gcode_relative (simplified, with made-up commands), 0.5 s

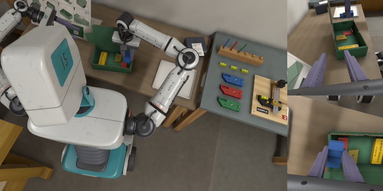R 434 -97 114, -1 0 -100, 8 100 0, 34. L 513 210 147, 2 -86 -50, -100 -2 0, 46. Base. Camera -96 -227 929, 37 1 -93, 15 -99 5

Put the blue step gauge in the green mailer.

T1 G91 G1 X3.8 Y96.2 Z-33.3 A-0.1 B-0.1 C5.3 S28.8
